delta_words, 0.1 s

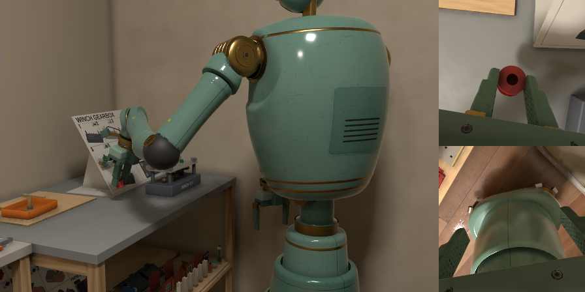R 181 519 1566, 0 100 0, 88 0 48, 110. L -316 330 1426, -28 94 18, 50 -2 87, 31. Base. Camera 1202, 0 15 99, 100 0 0

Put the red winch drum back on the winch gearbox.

R right 0 L left 2 up 5 near 26 tipnear 8 ccw 14 tipright 16 close 29 B500500500
